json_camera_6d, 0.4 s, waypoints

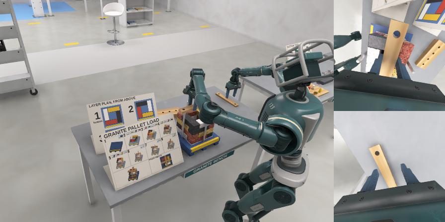R 513 -122 1949, -6 83 56, -89 21 -40, 62. L 150 -26 1418, -6 83 55, -55 -49 68, 35. Base. Camera 1034, 5 -83 -56
{"right": {"position": [0.513, -0.122, 1.949], "rotation": [0.448, 0.525, -0.724, -0.892, 0.206, -0.402], "gripper": 0.062}, "left": {"position": [0.150, -0.026, 1.418], "rotation": [-0.834, 0.263, -0.485, -0.549, -0.489, 0.678], "gripper": 0.035}, "base": [0.000, 0.000, 0.000]}

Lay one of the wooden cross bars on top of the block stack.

{"right": {"position": [0.525, -0.126, 1.976], "rotation": [0.547, 0.504, -0.668, -0.835, 0.269, -0.480], "gripper": 0.062}, "left": {"position": [0.151, -0.026, 1.421], "rotation": [-0.834, 0.264, -0.485, -0.549, -0.490, 0.677], "gripper": 0.000}, "base": [0.000, 0.000, 0.000]}
